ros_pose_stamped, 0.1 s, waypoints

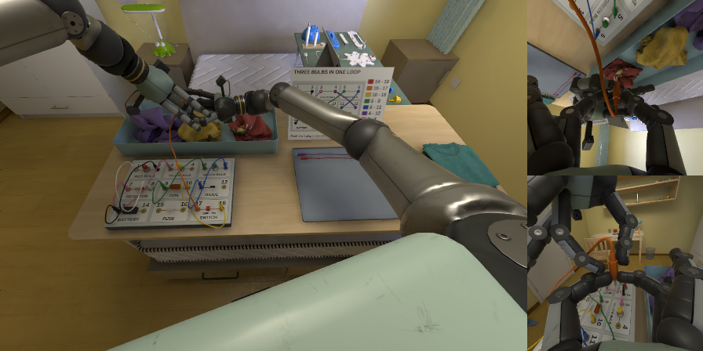R 695 30 285, 7 100 1, 100 -7 -1, 4, tips 0 -13 129, 23 82 143, 0 10 131, -23 82 143. L 690 32 311, 22 -45 -86, 90 44 0, 17, tips 0 17 145, 23 -103 129, 0 -17 147, -23 -103 129. Base. Head -19 54. Camera 126 -24 684, 55 -19 -81, -32 -95 0
right_pose: {position: {x: 0.6950, y: 0.0301, z: 0.2847}, orientation: {x: -0.518, y: -0.479, z: -0.518, w: 0.485}}
right_gripper: {position: 0.0045}
right_thumb: {thumb_x: 0.0000, thumb_y: -0.0126, thumb_z: 0.1289}
right_index: {index_x: 0.0230, index_y: 0.0820, index_z: 0.1428}
right_middle: {middle_x: 0.0000, middle_y: 0.0096, middle_z: 0.1308}
right_ring: {ring_x: -0.0230, ring_y: 0.0822, ring_z: 0.1432}
left_pose: {position: {x: 0.6897, y: 0.0320, z: 0.3109}, orientation: {x: 0.511, y: 0.819, z: -0.137, w: 0.222}}
left_gripper: {position: 0.0167}
left_thumb: {thumb_x: 0.0000, thumb_y: 0.0173, thumb_z: 0.1449}
left_index: {index_x: 0.0230, index_y: -0.1027, index_z: 0.1288}
left_middle: {middle_x: 0.0000, middle_y: -0.0171, middle_z: 0.1467}
left_ring: {ring_x: -0.0230, ring_y: -0.1027, ring_z: 0.1289}
base: {forward: 0.0000, left: 0.0000, turn_left: 0.000}
head: {pan: -0.323, tilt: 0.944}

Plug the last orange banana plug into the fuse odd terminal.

right_pose: {position: {x: 0.6951, y: 0.0300, z: 0.2852}, orientation: {x: -0.517, y: -0.481, z: -0.519, w: 0.482}}
right_gripper: {position: 0.0000}
right_thumb: {thumb_x: 0.0000, thumb_y: -0.0106, thumb_z: 0.1278}
right_index: {index_x: 0.0230, index_y: 0.0830, index_z: 0.1424}
right_middle: {middle_x: 0.0000, middle_y: 0.0036, middle_z: 0.1269}
left_pose: {position: {x: 0.6902, y: 0.0327, z: 0.3103}, orientation: {x: 0.506, y: 0.821, z: -0.139, w: 0.224}}
left_gripper: {position: 0.0000}
left_thumb: {thumb_x: 0.0000, thumb_y: 0.0161, thumb_z: 0.1451}
left_index: {index_x: 0.0230, index_y: -0.1038, index_z: 0.1283}
left_middle: {middle_x: 0.0000, middle_y: -0.0101, middle_z: 0.1469}
left_ring: {ring_x: -0.0230, ring_y: -0.1014, ring_z: 0.1298}
base: {forward: 0.0004, left: -0.0006, turn_left: 0.001}
head: {pan: -0.321, tilt: 0.944}
